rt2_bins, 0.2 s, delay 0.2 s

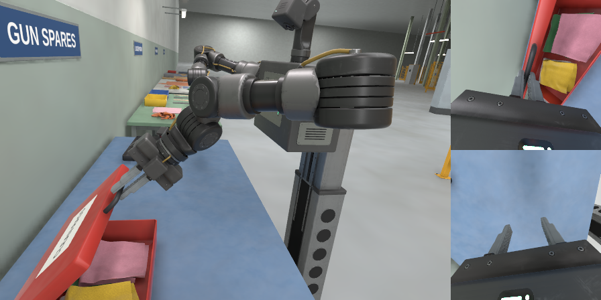R 359 -328 973, 0 0 -100, -100 4 0, 61. L 591 394 1075, 75 0 -66, -66 1 -75, 10. Base. Camera 501 938 1351, -21 -92 -32, -98 20 7

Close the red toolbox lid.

0 128 128 128 128 128 128 113 116 127 115 127 134 127 255 128 128 128
